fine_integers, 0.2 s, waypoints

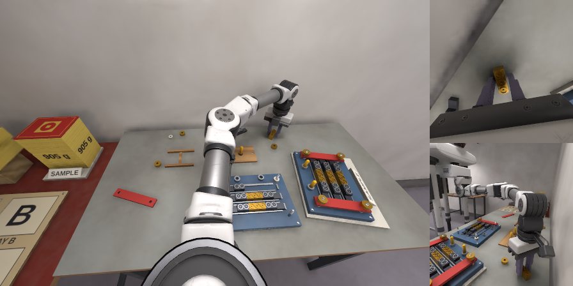R 795 -382 23, 0 -1 -100, -66 -75 1, 30. Base. Camera 250 -12 552, 70 -11 -71, -15 -99 0
79507,-38213,2318,29354,-10985,-25,2959,0,0,0

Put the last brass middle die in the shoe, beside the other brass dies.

78856,-37698,6792,29430,-10844,-10,1171,-24,29,2
